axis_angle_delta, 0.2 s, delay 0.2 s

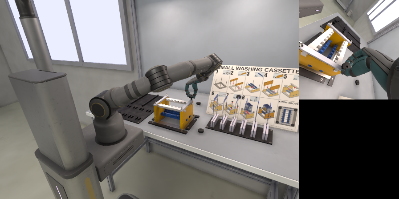R 458 -228 139, 0 0 -100, 23 97 0, 20, tips 14 23 106, 17 56 106, 3 55 105. Base. Camera -356 -546 502, 74 55 -40, 56 -82 -8

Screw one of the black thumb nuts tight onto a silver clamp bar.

position: 0.1 0.0 -0.1; gripper: 0.5; thumb: 0.1 1.6 -0.4; index: 0.0 -1.3 -0.4; middle: 0.0 -0.5 -0.2
base: 0.0 0.0 0.0
